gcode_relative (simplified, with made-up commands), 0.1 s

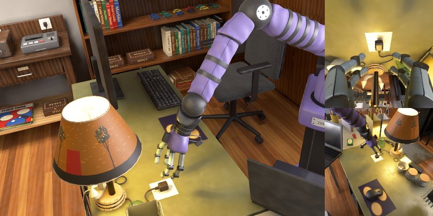R 529 -475 95, 33 -33 -89, 71 70 1, 59, tips 18 -38 147, 18 38 146, -18 35 146, -18 -35 146. Camera 1204 -54 844, -72 -43 -54, -46 88 -10

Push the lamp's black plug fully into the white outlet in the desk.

G91 G1 X-4.0 Y4.3 Z12.3 A0.0 B0.0 C0.0 S59.8
